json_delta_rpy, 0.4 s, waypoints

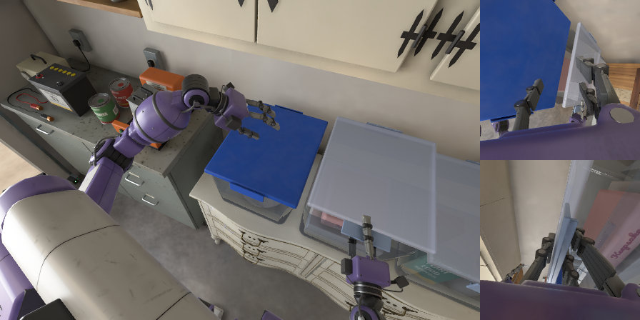R 467 -333 295, 98 21 2, 2 0 -100, 21. L 586 45 433, 42 -61 -67, 38 -55 74, 72. Camera 91 -134 981, 51 28 -81, 44 -90 -4

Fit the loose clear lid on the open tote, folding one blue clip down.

{"right": {"position": {"x": 0.9, "y": 11.5, "z": -12.0}, "rotation": {"roll": 0.3, "pitch": 2.7, "yaw": 0.0}, "grip": 0.00}, "left": {"position": {"x": -4.9, "y": -35.9, "z": 0.0}, "rotation": {"roll": 0.0, "pitch": 0.0, "yaw": -0.1}, "grip": 0.26}}
